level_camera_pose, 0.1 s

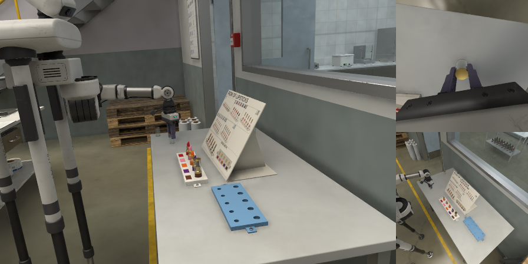R -162 418 1515, -1 100 0, -49 -1 87, 25. Base. Camera 459, -2 26 97, 100 7 0
R459605629499600500451499587025 B500500500

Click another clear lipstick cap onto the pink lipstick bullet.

R461599624500600500454499589000
